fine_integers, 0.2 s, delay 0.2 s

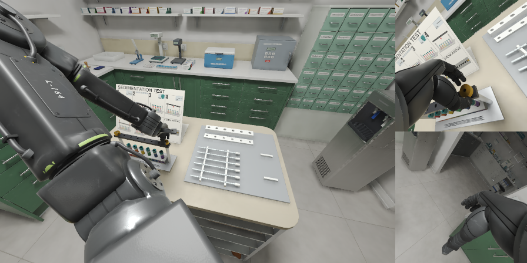R 415 -340 1178, 0 0 -100, 88 -48 1, 81, tips 13 -10 103, 18 89 104, 3 90 105, -11 90 102, -24 88 86. L 253 511 1024, 1 -1 -100, -59 -80 0, 32, tips 12 -17 104, 20 -61 105, 5 -62 105, -8 -34 56, -18 -33 49. Base. Head 54 41. Camera 101 68 1464, 45 61 -65, 80 -59 0
41494,-34035,117765,26994,15981,37,8060,1256,-1038,10328,1772,8901,10426,335,8963,10528,-1051,8993,10217,-2363,8786,8575,25334,51122,102350,29794,-9811,191,3207,1206,-1684,10386,2031,-6141,10534,520,-6160,10484,-833,-3399,5577,-1810,-3298,4935,0,0,0,9343,7132

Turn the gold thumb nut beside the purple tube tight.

41530,-33972,117758,27002,15987,27,8060,1252,-1034,10329,1776,8898,10428,330,8961,10529,-1056,8989,10218,-2368,8783,8577,25100,51028,102223,30644,6794,1,3175,1299,-1652,10489,2003,-6141,10544,519,-6143,10479,-835,-3399,5580,-1815,-3303,4934,-9,-1,1,9340,7132
